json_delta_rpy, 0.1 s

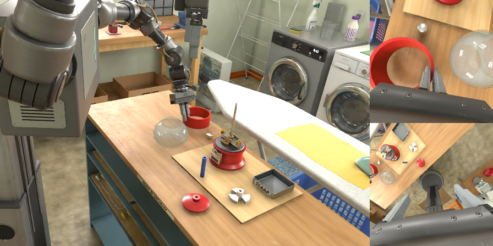R 379 -77 579, 0 0 -100, 0 -100 0, 110. L 459 523 56, 21 -37 -91, -87 -50 0, 7. Base. Camera 283 -896 828, 11 87 -49, 99 -7 8

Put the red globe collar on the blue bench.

{"left": {"position": {"x": 0.2, "y": 0.1, "z": -2.1}, "grip": 0.00}}
